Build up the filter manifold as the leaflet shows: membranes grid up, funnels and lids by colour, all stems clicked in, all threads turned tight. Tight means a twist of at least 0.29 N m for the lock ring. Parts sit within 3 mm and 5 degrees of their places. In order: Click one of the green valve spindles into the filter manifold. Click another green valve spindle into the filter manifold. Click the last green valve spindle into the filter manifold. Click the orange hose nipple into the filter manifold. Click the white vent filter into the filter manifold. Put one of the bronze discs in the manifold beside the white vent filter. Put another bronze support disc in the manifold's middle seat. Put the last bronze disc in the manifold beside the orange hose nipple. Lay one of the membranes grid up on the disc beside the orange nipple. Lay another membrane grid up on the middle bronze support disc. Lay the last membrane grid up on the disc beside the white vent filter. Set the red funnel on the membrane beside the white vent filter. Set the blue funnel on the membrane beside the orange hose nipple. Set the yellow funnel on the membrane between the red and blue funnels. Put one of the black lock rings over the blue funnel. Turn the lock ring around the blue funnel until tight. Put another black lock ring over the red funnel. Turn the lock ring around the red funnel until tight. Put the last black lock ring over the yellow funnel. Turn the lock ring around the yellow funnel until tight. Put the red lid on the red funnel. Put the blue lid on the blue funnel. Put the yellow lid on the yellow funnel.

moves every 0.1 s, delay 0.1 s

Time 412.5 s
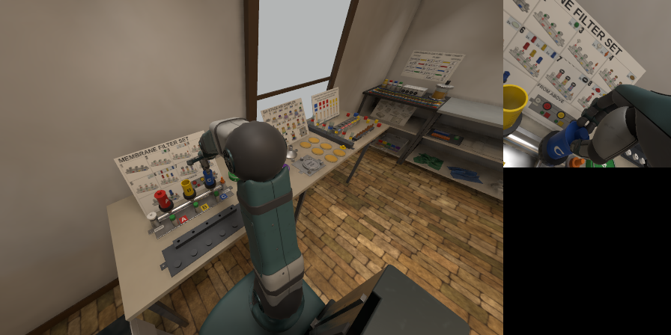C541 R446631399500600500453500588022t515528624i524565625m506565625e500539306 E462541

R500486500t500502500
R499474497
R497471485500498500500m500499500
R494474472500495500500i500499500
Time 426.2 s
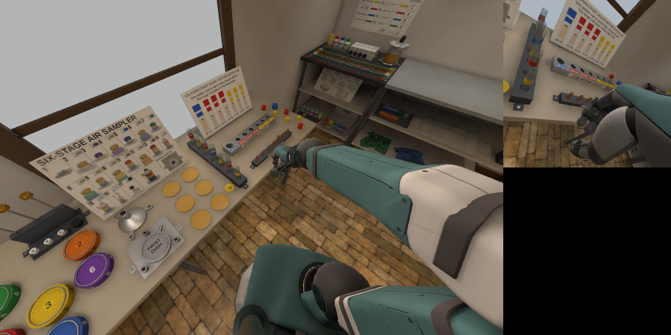C555 R531625340500600500485500599022t515528624i524565625m506565625e550530236 E518555

hold
hold
hold
hold
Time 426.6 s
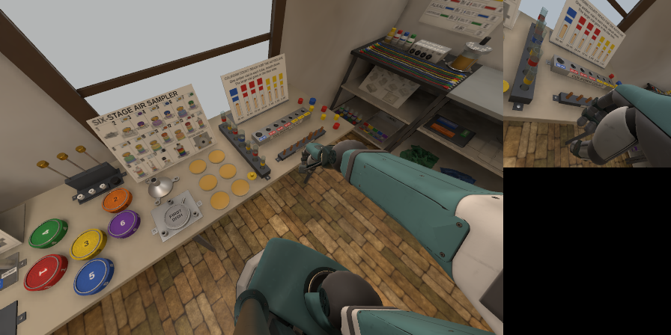C557 R548624334500600500502500600022t515528624i524565625m506565625e550529228 E528557

hold
hold
R497488501500499500500
R492477502500497500500t500496500i500504500m500504500
R479475506501494500500
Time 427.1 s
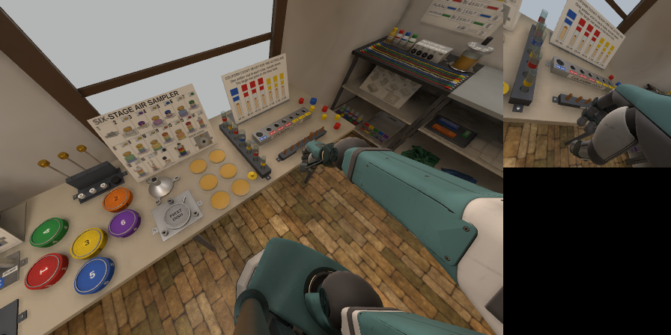C557 R547621334500600500501500600022t515528624i524565625m506565625e550529226 E528557

R465480512500490500500
R455489516500488500500
R450497517500487500500
R448500516500487501500
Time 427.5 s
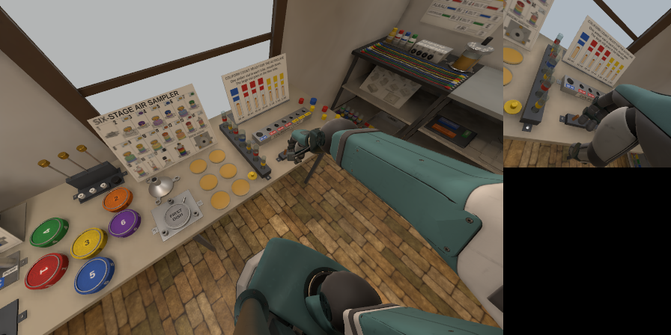C557 R533614339500600500486500599030t515524624i524569625m506569625e551529228 E528557

R448503515500488501500
R452513514500490501500
R457525513500491501500
R467537509500494501500
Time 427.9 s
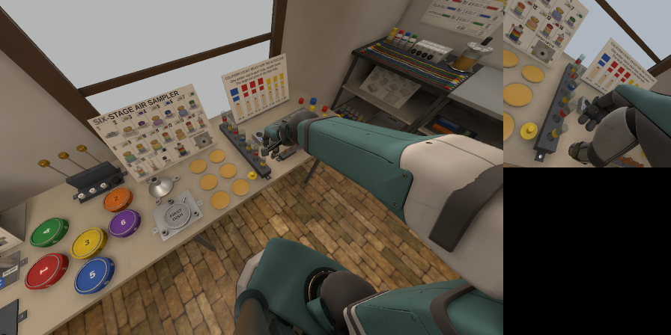C557 R513618346501600500470501595030t515524624i524569625m506569625e550528241 E528557

R476546506501496501500
R482550504501497501500
R484550504500497501500
R485550503500497500500
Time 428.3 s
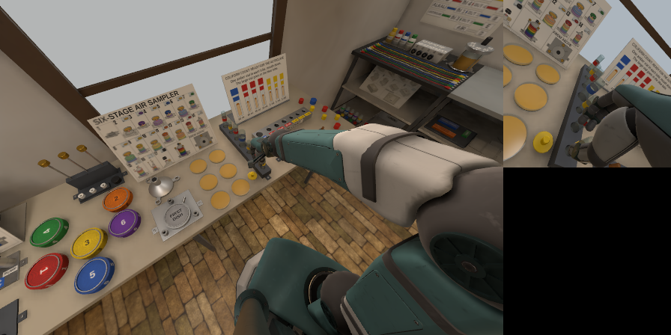C557 R504637349500600500464500593030t515524624i524569625m506569625e544530256 E528557

R488548502
R492540501501499501500
R495530501
R498516500
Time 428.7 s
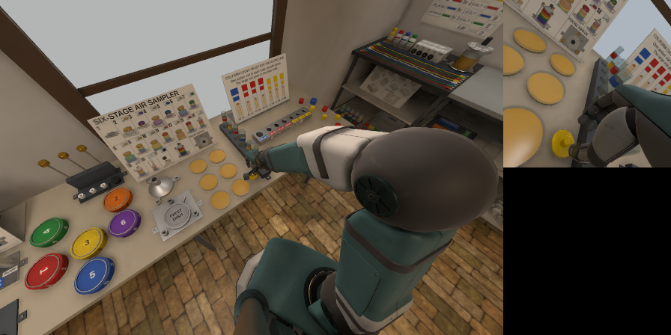C557 R500655350500600500461500592030t515524624i524569625m506569625e537535271 E528557

R499505500500500500500
hold
hold
hold
hold
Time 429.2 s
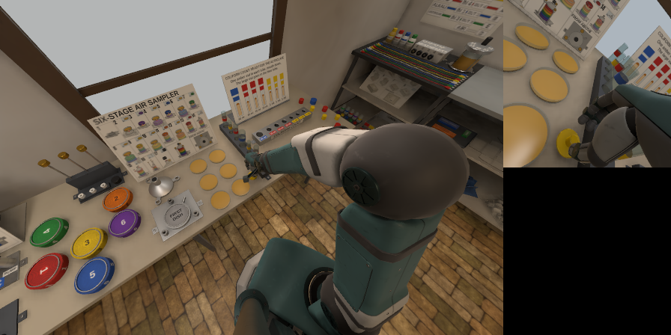C557 R499658350500600500461500592030t515524624i524569625m506569625e536537274 E528557

hold
R502499501
hold
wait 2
R500508499t500503500i500499500m500499500
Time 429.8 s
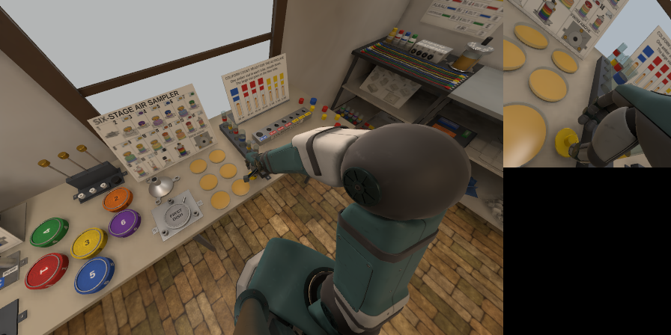C557 R499658350500600500461500592030t515524624i524569625m506569625e536537274 E528557

R500516499t501507499i499497500m500497499
R500518500t500503500i500499500m500499500
R500514500t500505499i500498499m500497499
R500508500t499500500i500499500m500499500
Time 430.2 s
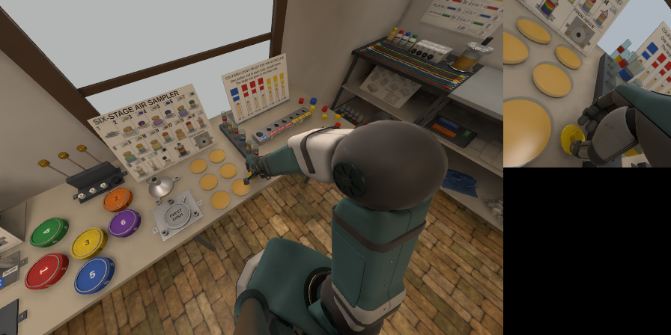C557 R499663350500600500461500592023t516529624i524567625m506567625e534539277 E528557

Rt500504499i500497499m500498499
Rt501507498i499496499m500497499
Rt500499500i500501500m500500501
Rt500501500i500500501m500499500
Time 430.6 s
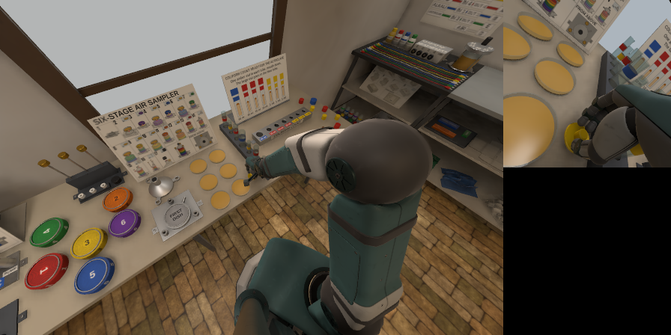C557 R499665350500600500461500592017t515532623i524564624m506565624e534540279 E528557

Rt499499502i501499501m500497501
Rm500496500
Rt500502501i500496500m500496500
Rt500504500i500496500m500495500
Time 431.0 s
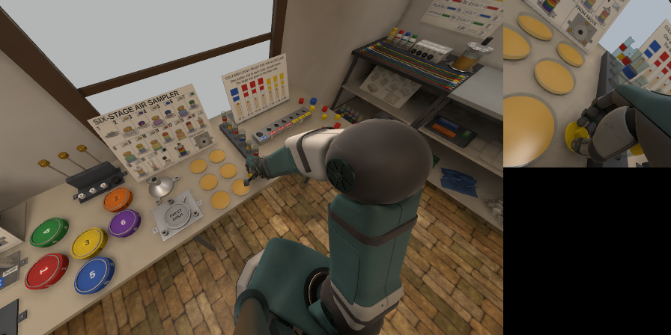C557 R499665350500600500461500592016t515532624i524563625m506563625e534540279 E528557

Rt500505500i500495500
Rt500501500i500495500m500501500
Ri500495500m500501500
Rt500504498i499499499m500497499
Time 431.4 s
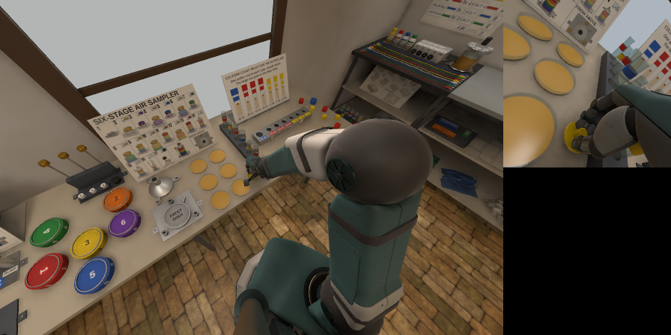C557 R499665350500600500461500592010t515534625i524559626m506560626e534540279 E528557

Rt501509498i499498499m500495499
Ri499499499
Rt501508498i499498499
Rt500508498i499497499
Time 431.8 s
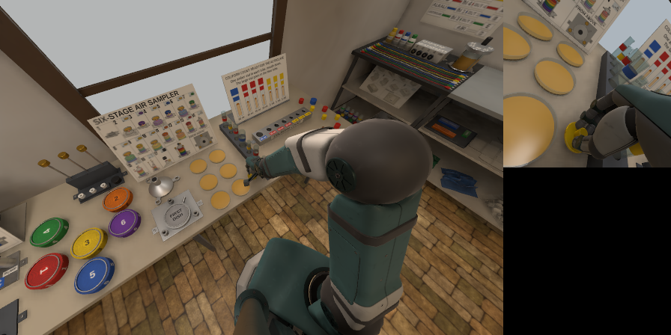C557 R499665350500600500461500592009t515535625i524559625m507559626e534540279 E528557

hold
Rm500495498
Rt500508497
R500498499i499496499
R500487499t500509497m499495498
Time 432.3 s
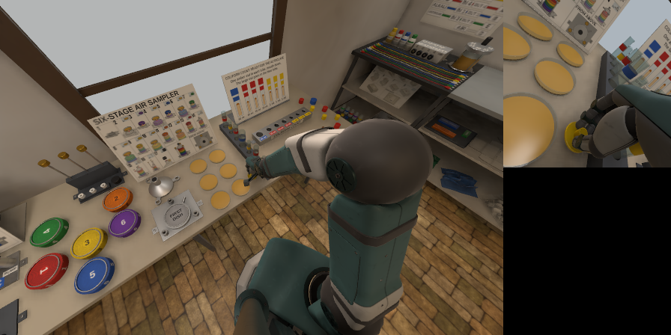C557 R499665350500600500461500592008t515536625i524559625m507560626e534540279 E528557

R498472499500499500500
R494458498500498500500
R490450496500497500500t501509497
R487447495500497500500t501510497i500495498m500494497
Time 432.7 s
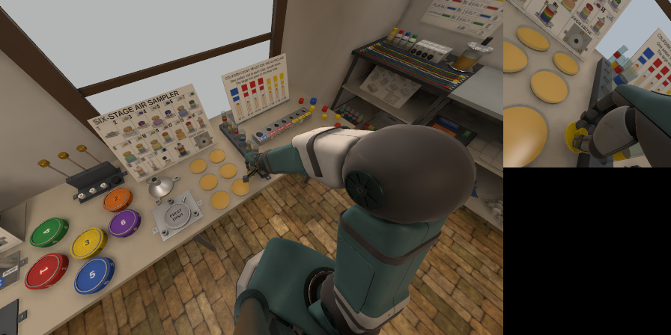C557 R498654350500600500460500592008t515536624i523559626m506560626e536536271 E528557

R483447494500496500500
R476451492499494500500
R469458489499493500500
R460472485500491500500
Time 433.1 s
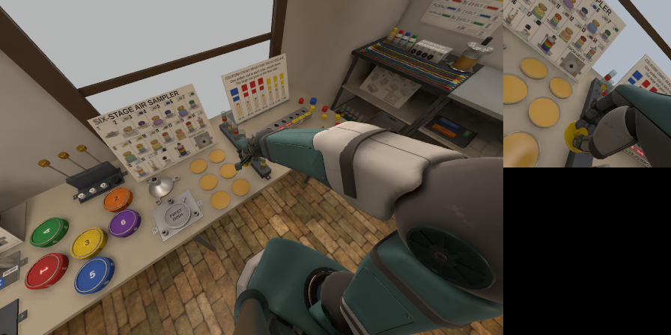C557 R491632347500600500454500589008t515536624i524558625m506559625e541531258 E528557

R451486482500489500500
R446495481499488500500
R445499480500488500500
R445500479500488501500
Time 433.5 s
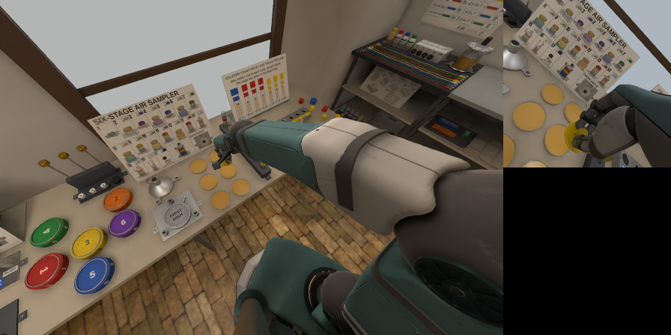C557 R472624341500600500441500581008t515536624i524558625m506559625e538531256 E528557

R444501479500489501500
R444501479500489501500
R446501479500490501500
R455501482500492501500
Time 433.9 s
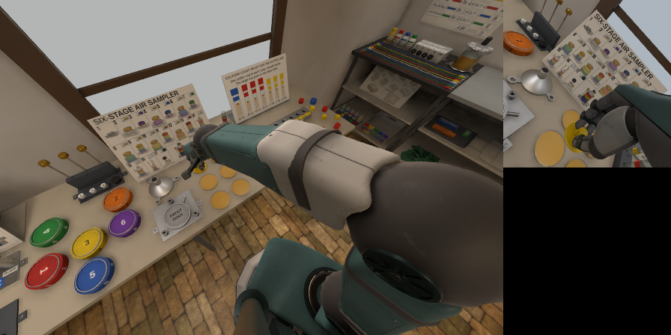C557 R449623333500600500428500570008t515536624i524558625m506559625e530533259 E528557

R466501486500494501500
R481501492
R493501496
hold
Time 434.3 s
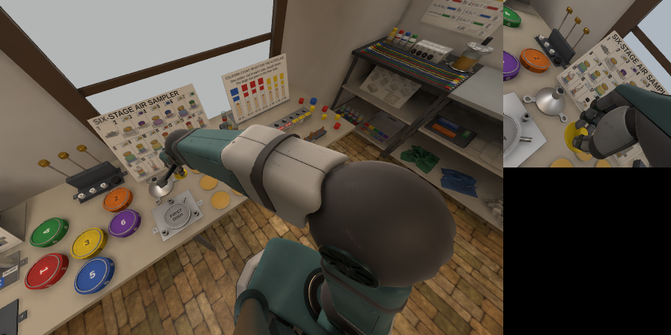C557 R435624328500600500422500563007t515536624i524558625m506559625e523536261 E528557

hold
hold
hold
B498500497
B492500489
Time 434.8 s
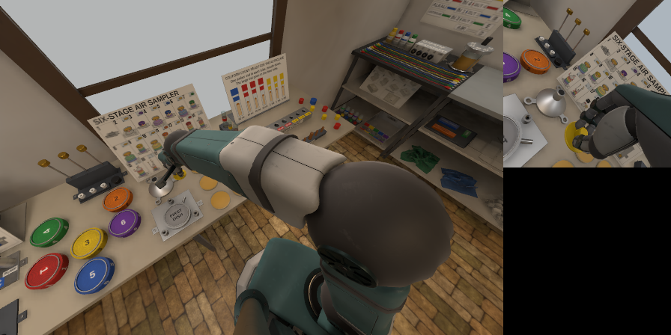C557 R435624327500600500422500563007t515536624i524558625m506559625e523536261 E528557

B483500479
B474501472
R500499499 B465501465
B458501457
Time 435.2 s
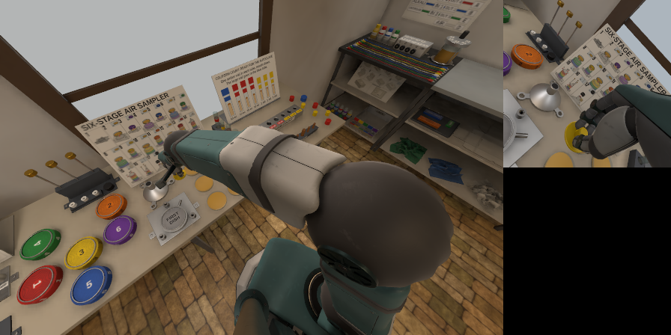C557 R434624327499600500422500563007t515536624i524558625m506559625e523536261 E528557

R501500500 B452501448
B446502439
B442502432
R500499500 B439503427
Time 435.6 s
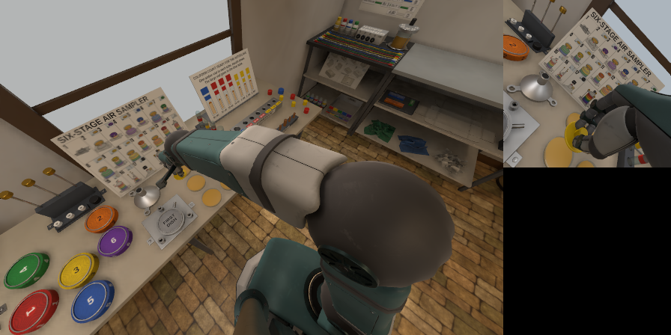C557 R435624327500600500422500563008t515536624i524558625m506559625e523536261 E528557

B438503424
B437503423
B439503424
B442503426
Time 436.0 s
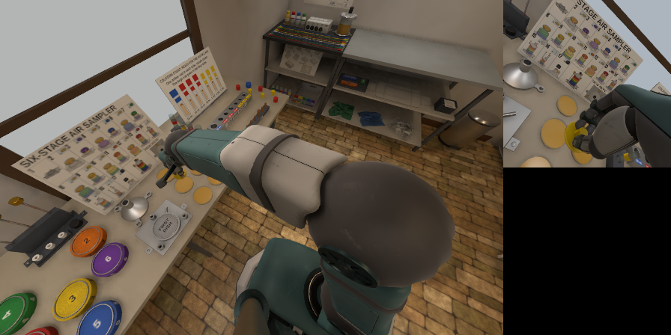C557 R435624328500600500422500563007t515536624i524558625m506559625e523536261 E528557

B446503431
B451502437
B457502445
B464501454
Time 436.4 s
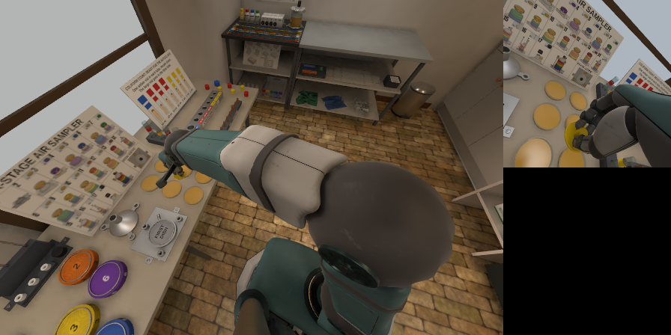C557 R435624328500600500422500563008t515536624i524558625m506559625e523536262 E528557

B473501465
R500500500 B482500476
R500500500 B491500487
R499500500 B495500498
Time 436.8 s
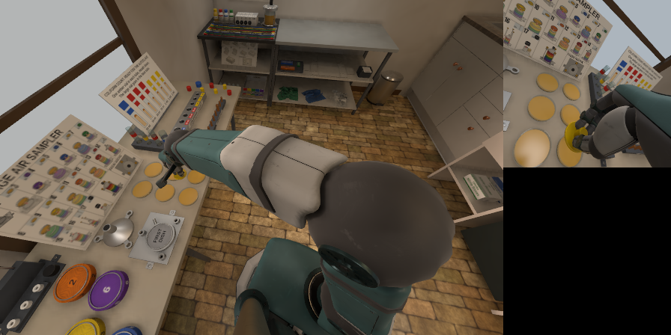C557 R435624328500600500422500563008t515536624i524558625m506559625e523536262 E528557

B490500508
R500500499 B481500518
B471499529
R499500498 B462499541
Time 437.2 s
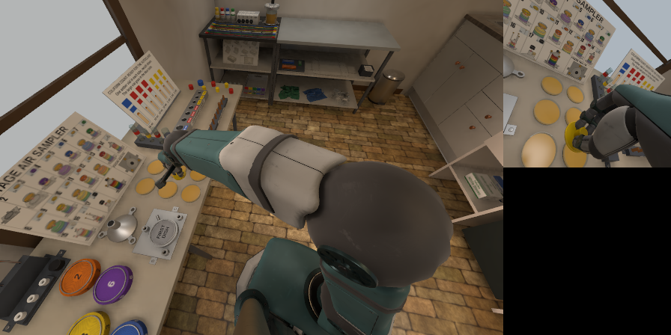C557 R434624327499600500422500563008t515536624i524558625m506559625e523536261 E528557

R499500499500499499500 B453498548
B446497555
B441497561
B436496565
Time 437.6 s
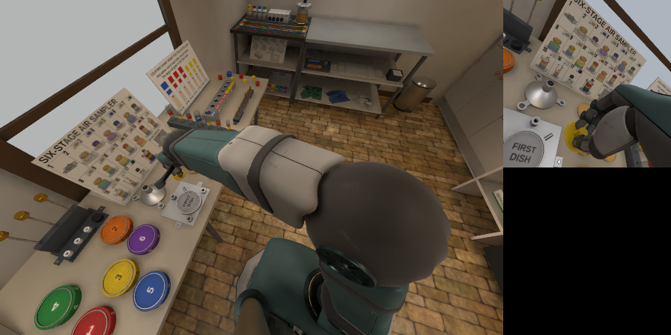C557 R434624327500600500422500562007t515536624i524558625m506559625e522536261 E528557

B433495569
R500499498 B431495570
B431495568
B432495567
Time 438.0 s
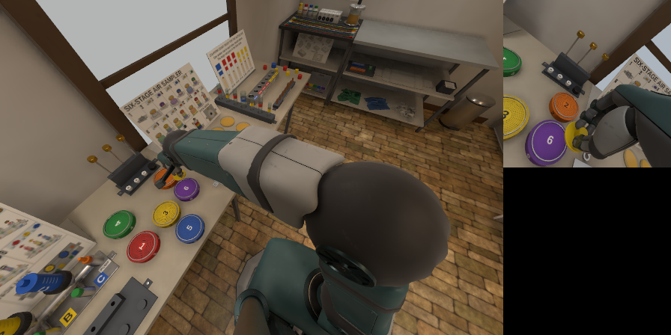C557 R435624327501600500422500562007t515536624i524558625m506559625e523536261 E528557

B435496564
B439496559
B445497555
B452497548
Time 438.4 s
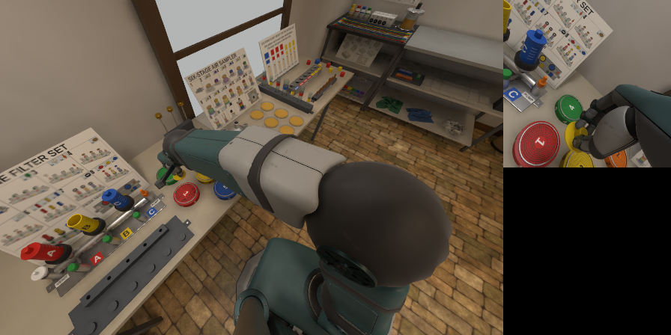C557 R435624327501600500422500562007t515536624i524558625m506559625e523536261 E528557

R501500501 B459498540
B468498530
B478499521
R501500501 B488499511
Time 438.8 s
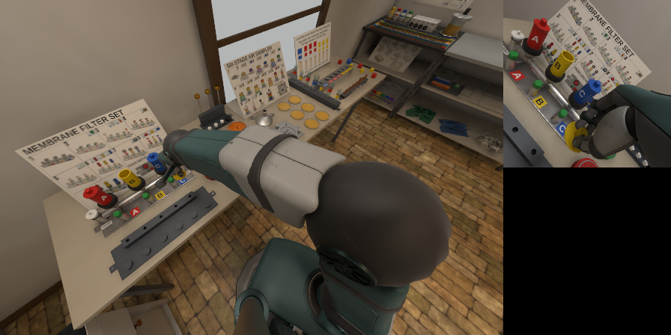C557 R435624327501600500422500562008t515536624i524558625m506559625e523536262 E528557

R501500502
R501500501
hold
hold
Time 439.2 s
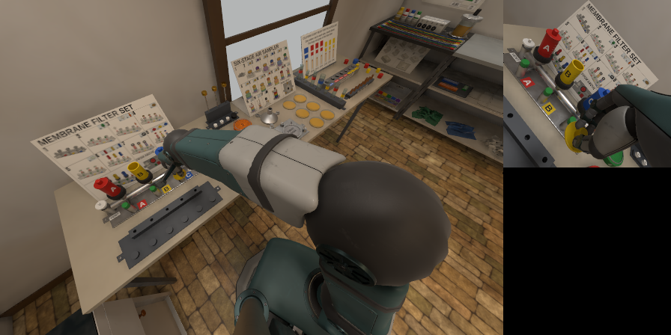C557 R435624327500600500422500562008t515536624i524558625m506559625e523536261 E528557

B500500500 E501500
E516499
E544496
E579492
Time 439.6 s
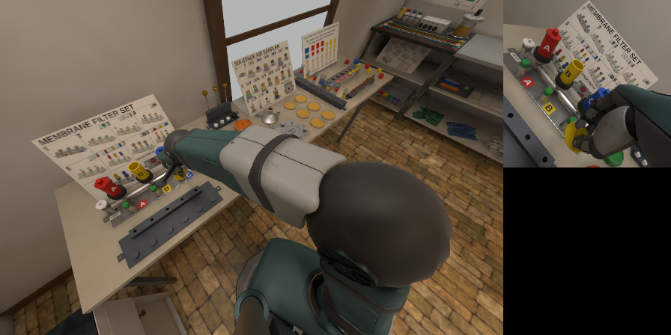C557 R436624328500600500423500563008t515536624i524558625m506559625e523536261 E528557

E607489
E622487
E618488
E597490
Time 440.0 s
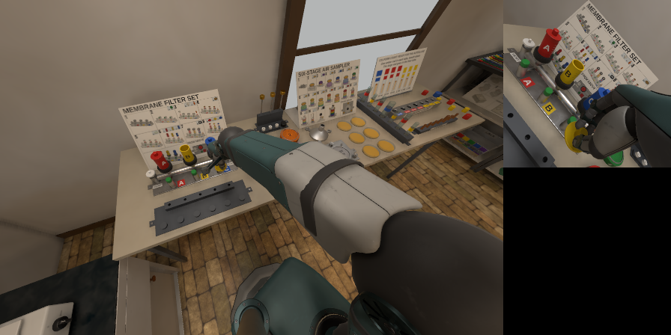C555 R477624344500600500453500588008t515536624i524558625m506559625e532537249 E551554

E562494
hold
hold
hold
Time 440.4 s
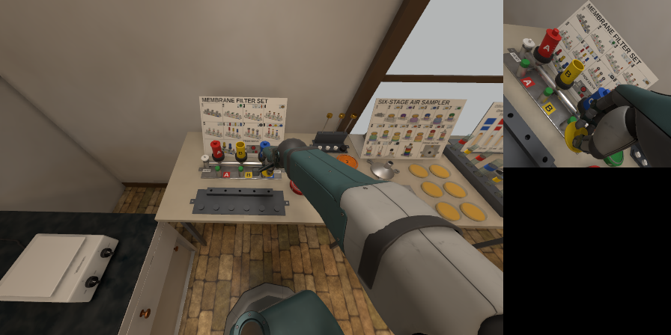C553 R515625344500600500485500599008t515536624i524558625m506559625e535537236 E570552

hold
hold
hold
R499489501
R497478505
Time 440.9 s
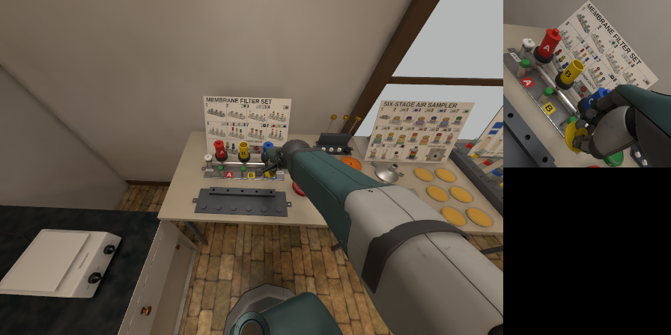C553 R517625344500600500486500599008t515536624i524558625m506559625e535537236 E571552

R490473515500499500500
R482476526500498500500
R476486535500497500500t501509497i498495498
R473494539500496500500
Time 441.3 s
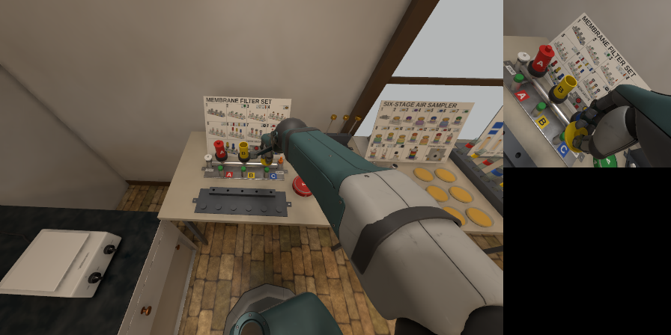C553 R511614352500600500484500599007t515536624i524558625m506559625e534539238 E571552

R471498540501496500500
R471499540501497500500
R471500540501497501500
R472502539501497501500
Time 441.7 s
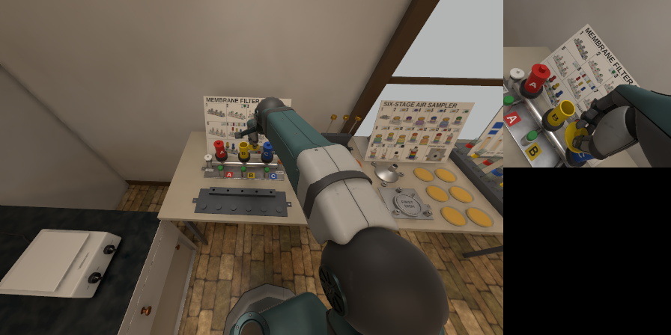C553 R499613369500600499478501598008t515536624i523558625m506559625e529550254 E571552

R475509535
R480517528501498500500
R488522516
R496522506
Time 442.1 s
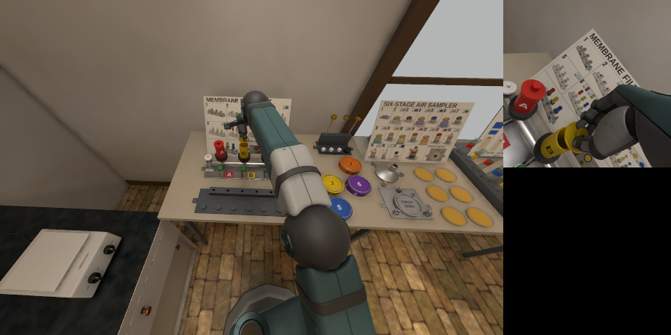C553 R490619383501600499475501597008t515536624i523558625m506559625e523568269 E571552

R499513500
hold
R500500500
hold
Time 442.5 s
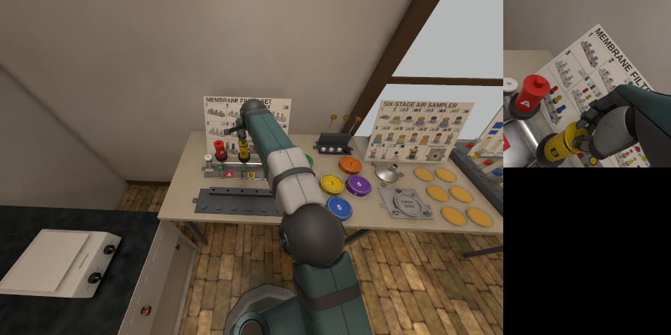C553 R489624384500600500475500597008t515536624i523558625m506559625e522570271 E571552

hold
R501501499
R501503499
R501505499
R500506499
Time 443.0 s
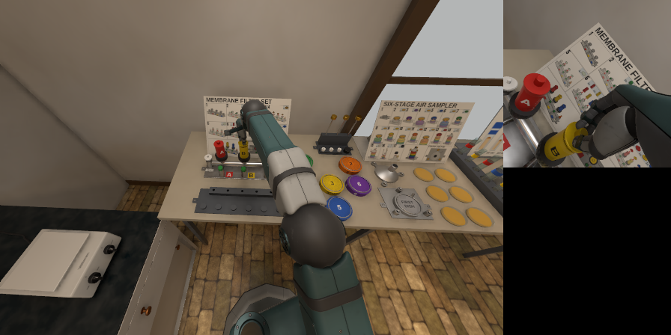C553 R490625384500600500475500597008t515536624i523558625m506559625e522570271 E571552

R500505500
R500505500
R500506500
R500505499
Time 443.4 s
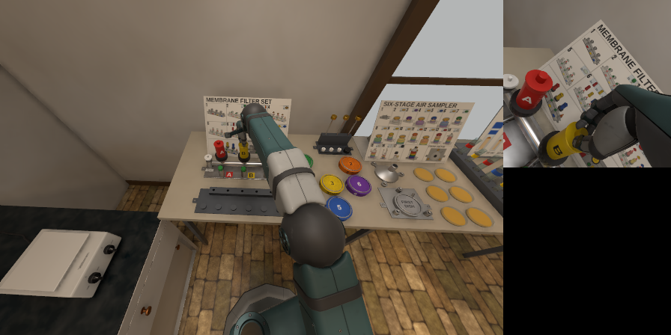C553 R490627384500600500475500597008t515536624i523558625m506559625e522570271 E571552

hold
R500505500
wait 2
R500502500
R500500500t500507498i499496499m500496498
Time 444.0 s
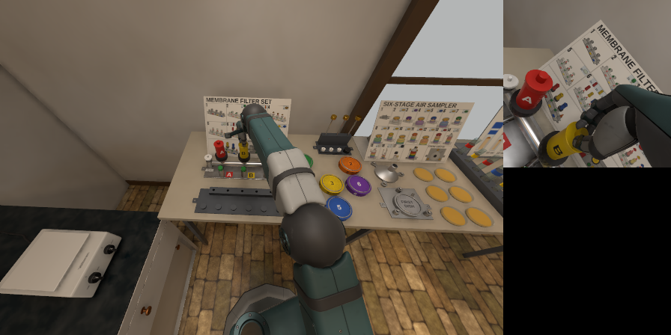C552 R489627384500600500475500597008t515536624i523558625m506559625e522570271 E571552

R500499500t500502500i500499500m500498500
Rt500499500i500501500m500501500
Rt500497500i500503500m500503500
Rt500495500i500505500m500505500
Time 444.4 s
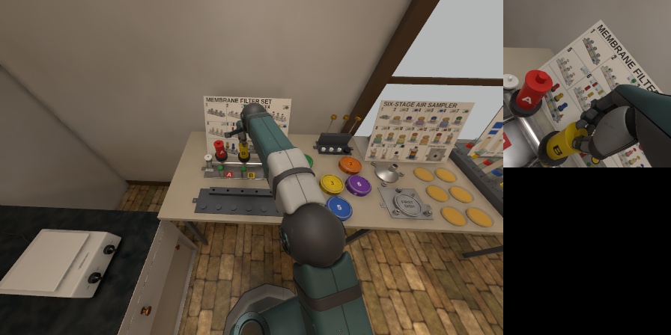C553 R490626384500600500475500597010t515534625i524559625m506559625e522570271 E571552

hold
hold
Rt500498500m500502500
Ri500501500
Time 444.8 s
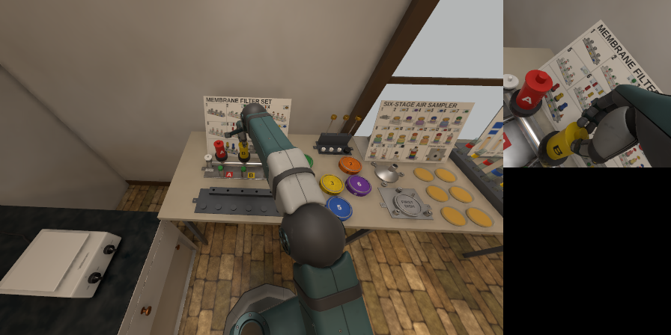C553 R490627384500600500475500597020t515529624i524564625m506565625e522570271 E571552

Ri500501500
R500498499i500501500
R500486499
R500473497t500494500i500506500m500506500
R500464486t500482500i500518500m500517500
